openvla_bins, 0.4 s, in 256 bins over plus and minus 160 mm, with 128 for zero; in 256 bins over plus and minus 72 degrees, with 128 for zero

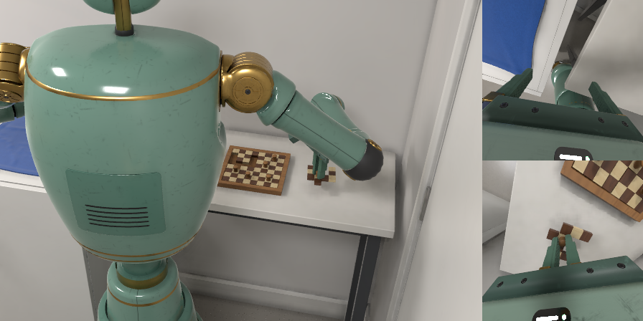R 217 33 1752, -3 80 59, -47 -53 70, 13. L -413 -24 1785, -3 81 59, 100 4 -1, 110. Base. Camera 1119, 3 -81 -59

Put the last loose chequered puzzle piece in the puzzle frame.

125 127 129 128 128 128 0 128 128 128 128 128 128 255 128 128 128
